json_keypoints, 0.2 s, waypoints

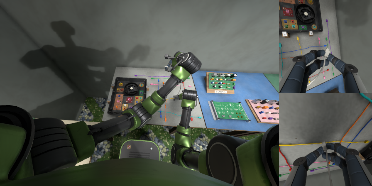R 527 -285 49, 34 31 -89, -35 92 19, 0, tips 0 -11 147, 12 10 144, -12 -2 138. L 614 -163 314, 41 24 -88, 91 -22 36, 0, tips 0 11 147, 12 -9 144, -12 3 138. Base. Camera 102 1 792, 52 4 -85, 6 -100 0
{"right": {"points": [486.7, -322.6, 155.0, 530.5, -294.1, 46.6, 523.5, -275.8, 50.4], "thumb": [0.0, -11.0, 146.6], "index": [11.5, 9.5, 143.7], "middle": [-11.5, -2.4, 137.7]}, "left": {"points": [564.4, -191.4, 419.8, 622.6, -165.2, 317.7, 604.5, -160.8, 310.4], "thumb": [0.0, 11.4, 146.6], "index": [11.5, -9.0, 143.6], "middle": [-11.5, 2.7, 137.8]}, "base": [0.0, 0.0, 0.000]}

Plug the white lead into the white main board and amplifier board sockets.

{"right": {"points": [476.4, -298.8, 217.3, 520.0, -267.3, 109.6, 512.0, -249.4, 113.4], "thumb": [0.0, 8.8, 137.5], "index": [11.5, -14.7, 129.7], "middle": [-11.5, -5.4, 136.1]}, "left": {"points": [550.1, -131.9, 420.6, 604.7, -109.8, 315.6, 586.3, -106.7, 308.6], "thumb": [0.0, -9.0, 137.1], "index": [11.5, 14.6, 129.7], "middle": [-11.5, 5.1, 136.4]}}
